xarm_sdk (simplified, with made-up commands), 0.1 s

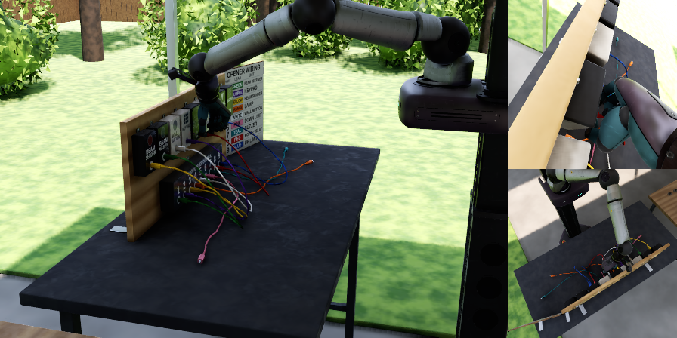R 689 -2 174, 16 11 -98, -15 -98 -14, 1, tips 15 35 106, 18 56 108, 7 45 63, -10 44 56, -22 42 51. Base. Camera 82 1642 645, 26 -92 -31, -96 -27 0
arm.set_servo_cartesian([689.2, -1.9, 173.5, -172.2, -7.8, -9.8])
arm.set_gripper_position(6)
arm.move_thumb(15.2, 34.9, 105.8)
arm.move_index(18.5, 56.0, 107.9)
arm.move_middle(6.6, 45.1, 62.7)
arm.move_ring(-10.5, 43.6, 55.6)
arm.move_little(-21.8, 41.6, 50.5)
base.move(0.0, 0.0, 0.0)

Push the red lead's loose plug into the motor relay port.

arm.set_servo_cartesian([694.3, -0.2, 173.8, -172.1, -7.9, -9.8])
arm.set_gripper_position(0)
arm.move_thumb(16.9, 42.8, 102.3)
arm.move_index(19.8, 47.0, 102.6)
arm.move_middle(6.6, 45.1, 62.8)
arm.move_ring(-10.7, 43.9, 55.4)
arm.move_little(-21.1, 40.8, 51.1)
